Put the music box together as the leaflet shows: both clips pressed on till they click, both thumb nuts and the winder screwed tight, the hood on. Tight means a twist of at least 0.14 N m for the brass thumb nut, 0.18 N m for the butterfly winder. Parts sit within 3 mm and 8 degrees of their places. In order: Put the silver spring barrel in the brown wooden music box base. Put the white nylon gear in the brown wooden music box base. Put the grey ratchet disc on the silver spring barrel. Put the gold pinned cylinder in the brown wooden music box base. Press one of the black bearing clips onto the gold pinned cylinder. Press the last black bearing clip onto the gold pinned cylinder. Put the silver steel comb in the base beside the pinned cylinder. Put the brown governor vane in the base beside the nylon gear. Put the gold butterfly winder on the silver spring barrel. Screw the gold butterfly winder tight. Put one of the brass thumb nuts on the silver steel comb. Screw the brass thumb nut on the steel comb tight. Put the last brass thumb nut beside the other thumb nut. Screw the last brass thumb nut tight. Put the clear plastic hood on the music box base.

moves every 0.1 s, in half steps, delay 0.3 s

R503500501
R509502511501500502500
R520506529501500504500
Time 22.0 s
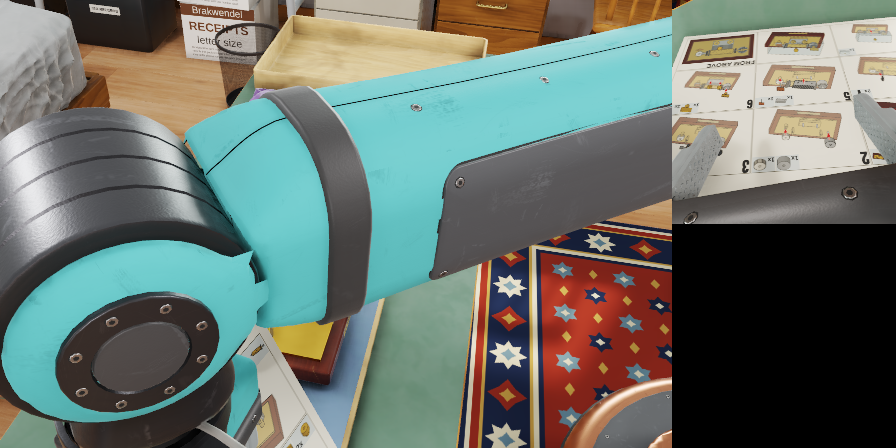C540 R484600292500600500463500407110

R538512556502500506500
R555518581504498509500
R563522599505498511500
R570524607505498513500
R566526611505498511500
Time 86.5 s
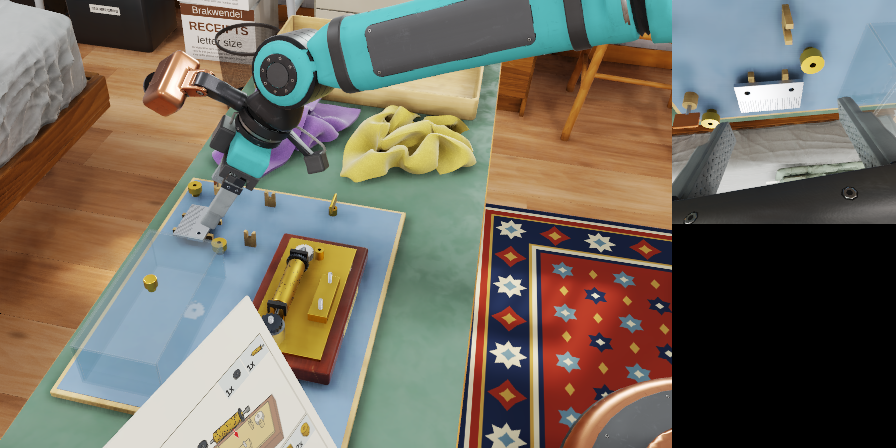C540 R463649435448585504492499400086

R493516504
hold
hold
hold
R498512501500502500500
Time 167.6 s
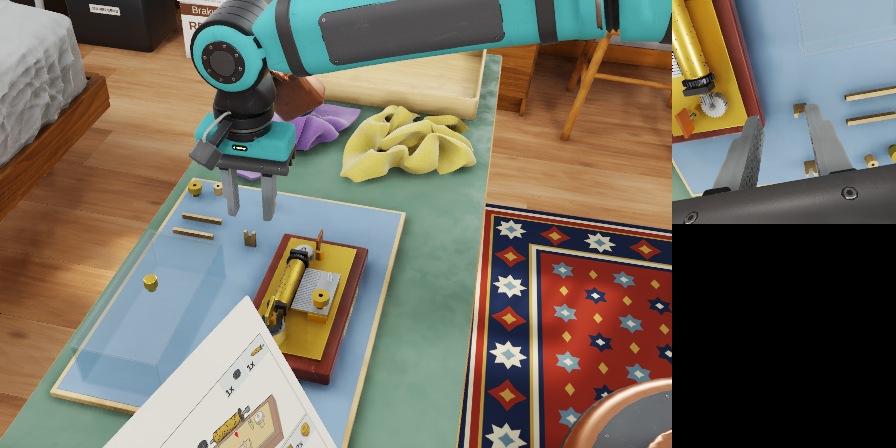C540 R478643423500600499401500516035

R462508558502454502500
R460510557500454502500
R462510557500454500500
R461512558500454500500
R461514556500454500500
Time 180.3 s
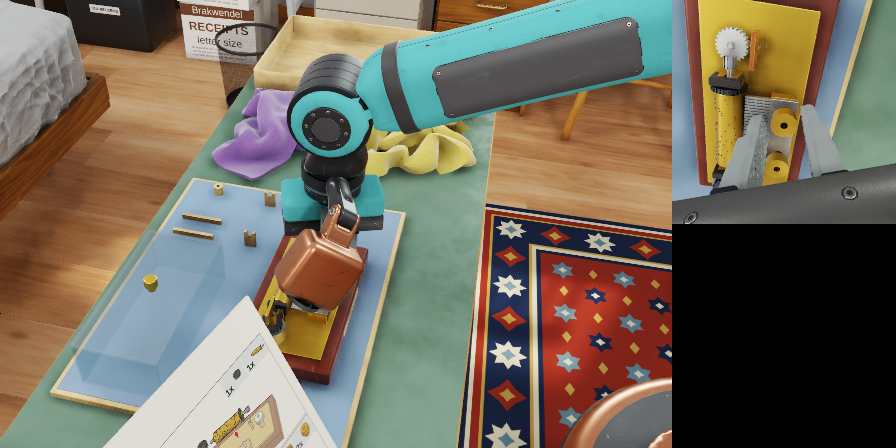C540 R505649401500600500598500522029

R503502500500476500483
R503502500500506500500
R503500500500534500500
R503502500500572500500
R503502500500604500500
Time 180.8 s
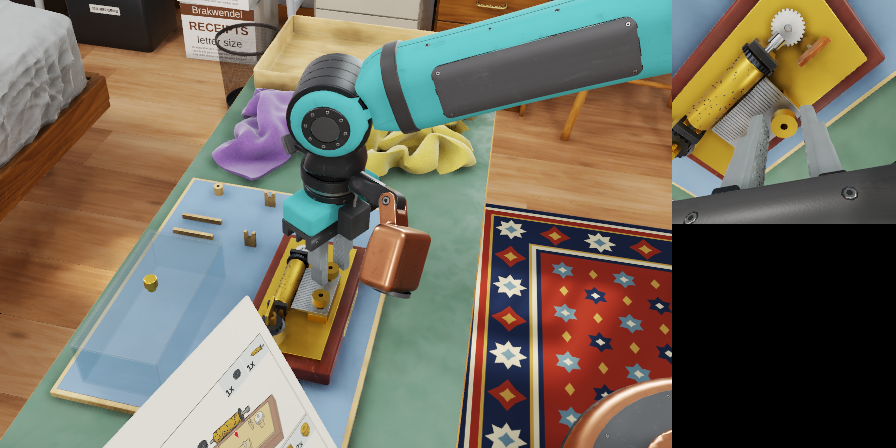C540 R505649401500600500569500572020

R503502500500624500500
R503502499500630500500
R502502499500632500500
R502502500500632500500
R502502500500632500500
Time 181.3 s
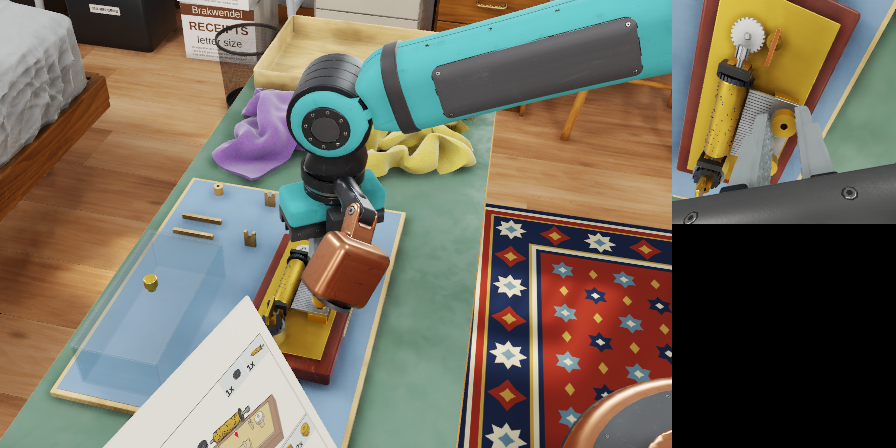C540 R505649401500600500597500524020

R502502499500632500500
R502502499500632500500
R501502499500632500500
R503502499502632501500
R502502501502632501500
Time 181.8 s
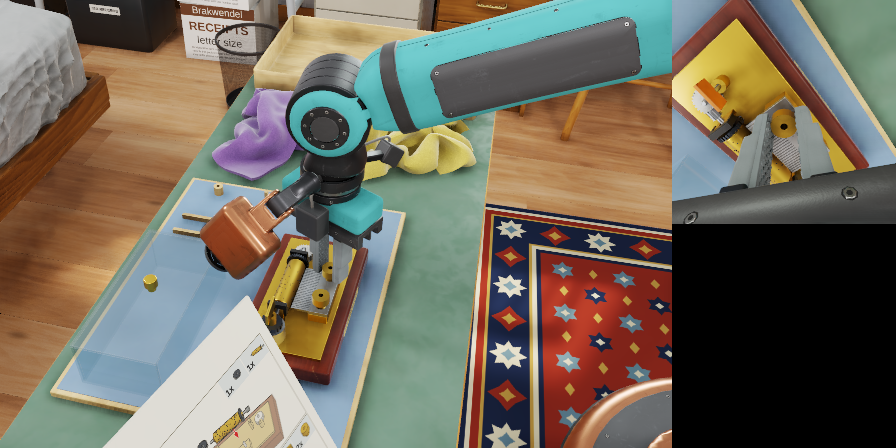C540 R505649401500600500571500430020

R502502500500632500500
R502502500500632500500
R502502500500632500500
R502502499502632499500
R502502499502632499500
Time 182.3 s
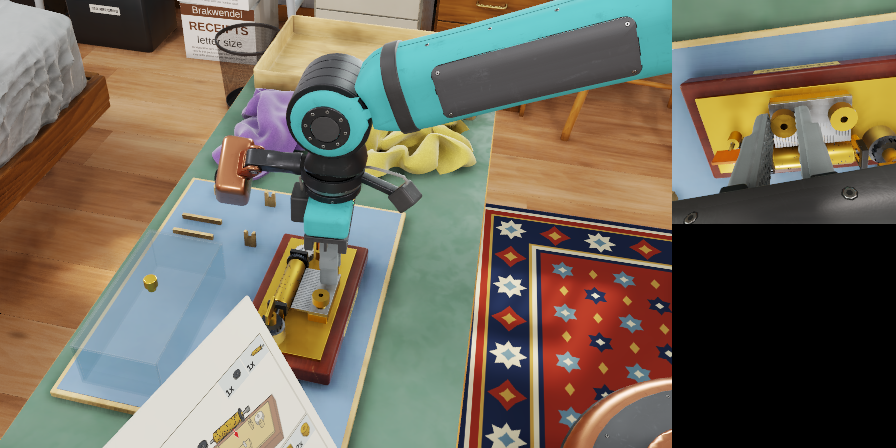C540 R505649401500600500477500403020

R503502500501632499500
R502502501500632500500
R502502501500632500500
R502502500500632500500
R502502500500632500500
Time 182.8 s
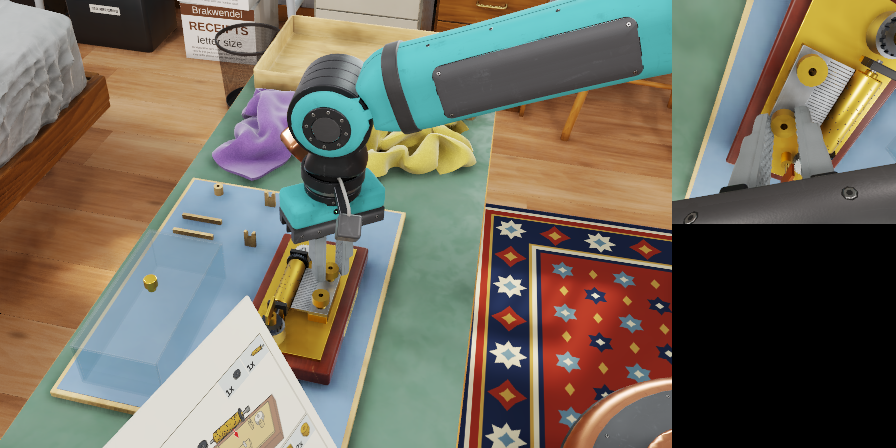C540 R505649401500600500405500469020

R502502499500632500500
R502502499499630498500
R503502500499630498500
R503502500498624499500
R503502499500588500500
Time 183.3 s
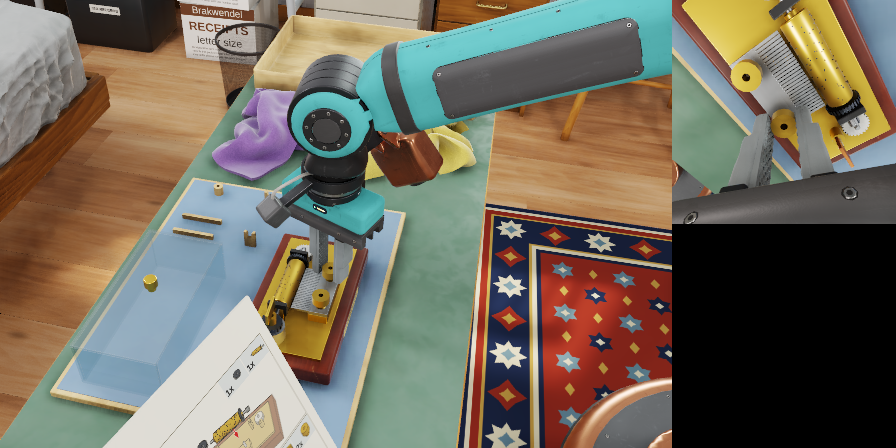C540 R505649401500600501431499573020

hold
R502502500
hold
hold
R502502500498488500510
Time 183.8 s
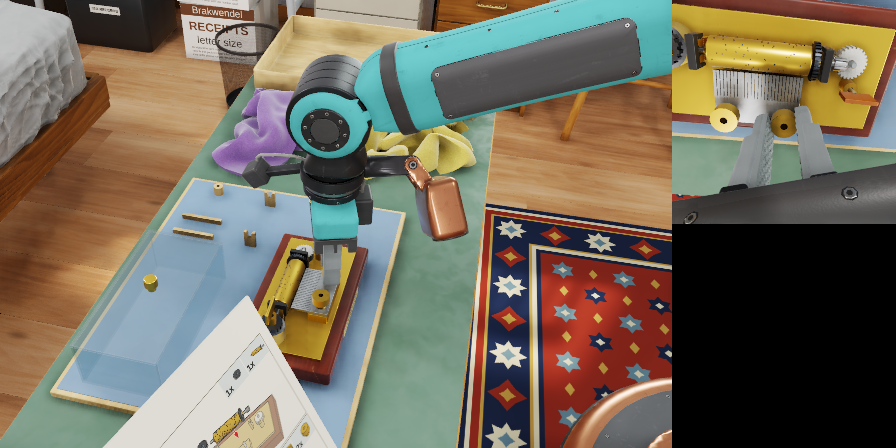C540 R505649401500600501493499600020

R502502500498472500509
R502502500500436500500
R502500500500404500500
R502500499500380500500
R502500501500374500500
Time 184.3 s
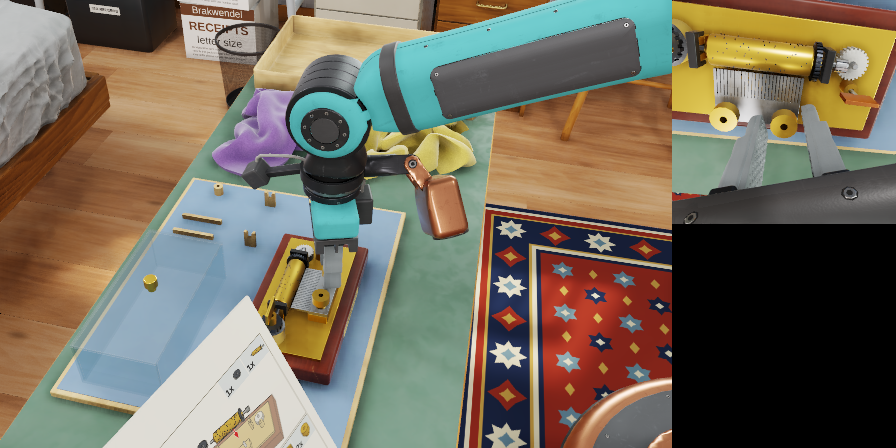C540 R505650401500600500487500599029

R501500498500372500500
R501500499501372501500
R502502499501372502500
R503502501501374502500
R502500502500374500500
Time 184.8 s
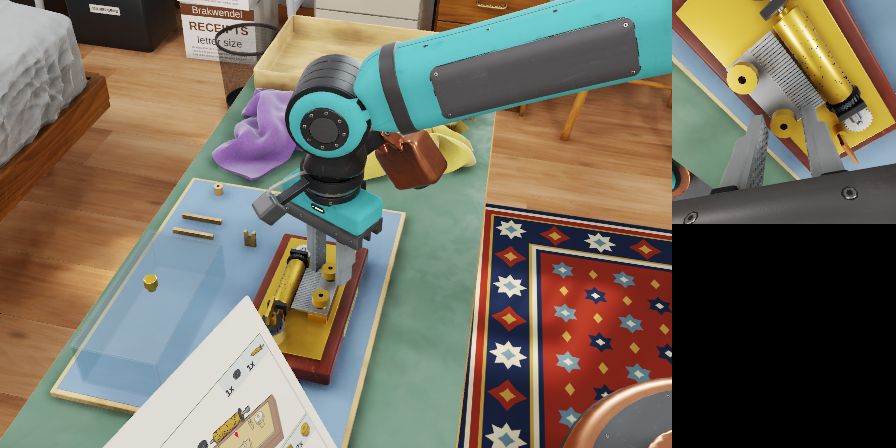C540 R505650401501600500417501555029

R502500500500374500500
R502500500500374500500
R502502501499374502500
R502500501499372502500
R503500500499372501500
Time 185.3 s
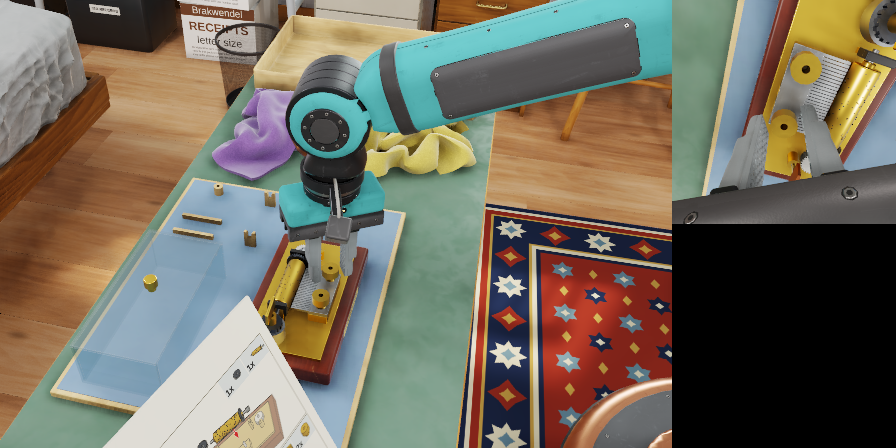C540 R505650401500600500408501461029

R502500499500372500500
R502500499500374500500
R502502500500374500500
R502500500498374500500
R502502500498372500500
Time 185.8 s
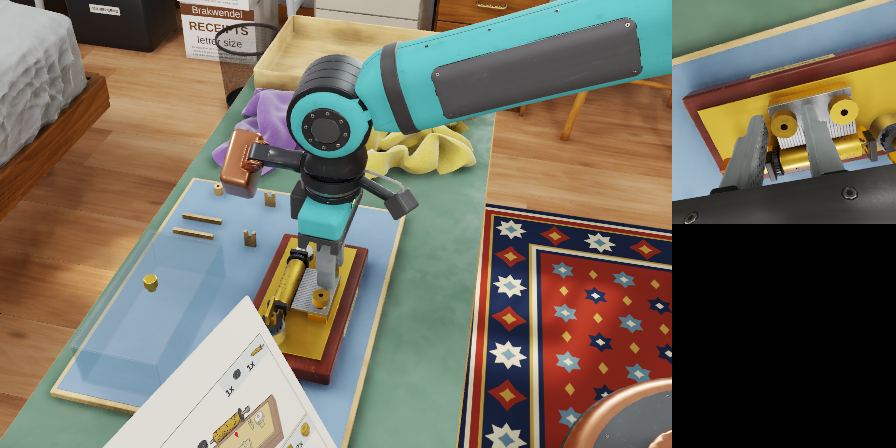C540 R505650401500600500482500402029

R502500501497372501500
R502502501499374502500
R503500500500374500500
R502500499500374500500
R502500499500372500500
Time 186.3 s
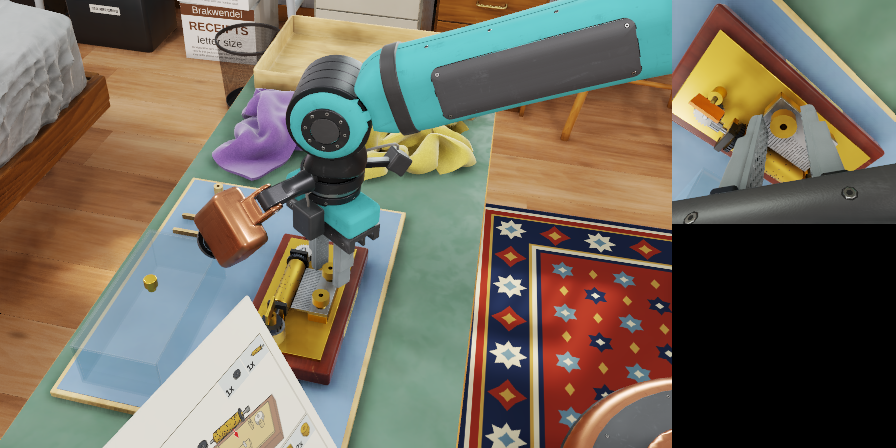C540 R505650401500600500579500439029

R500500500500372500500
R502502500500376498500
R502502500500394498500
R502502501500418500500
R502500501500450500500
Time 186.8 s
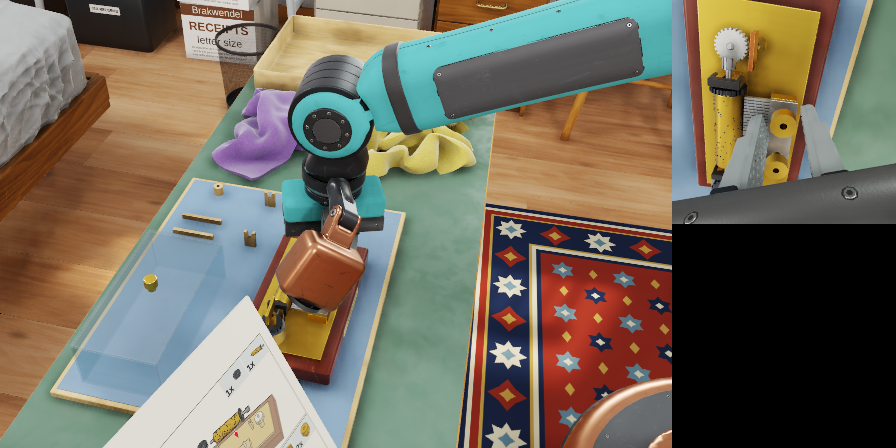C540 R505650401499600500597501522029

R503500500500478500483
R501500499499506499500
R501500499500532500500
R500500500500572500500
R501500501500604500500
